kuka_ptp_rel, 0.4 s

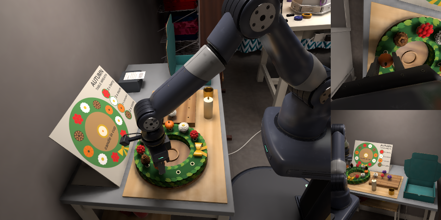R joints -25 49 75 0 56 -6, 531 216 97, 0 0 -100, 51 -86 0, 36. Torso joints 517. Base. Camera 368 629 695, 21 -74 -64, -98 -17 -12

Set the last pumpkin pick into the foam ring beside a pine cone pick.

PTP_REL {A1 0.03, A2 2.03, A3 0.18, A4 0.00, A5 -2.20, A6 -0.02}
GRIP(26.7)
